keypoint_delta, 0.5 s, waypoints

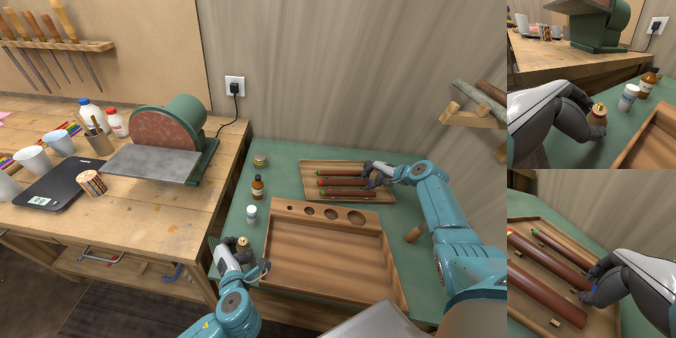R 433 576 523, -20 97 14, 1 -14 99, 21, tips 15 28 124, 22 64 125, 4 64 125. L -36 571 268, 38 67 64, 86 0 -52, 33, tips 15 -20 124, 21 -68 125, 4 -69 125. Base. Head -22 44. Camera 600, 0 69 72, 100 0 0

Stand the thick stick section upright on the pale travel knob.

R480431506513500507513506477t500507499i500495499m500498500 L500501500487500508513500492t501471492i499520494m500510497 B500500500
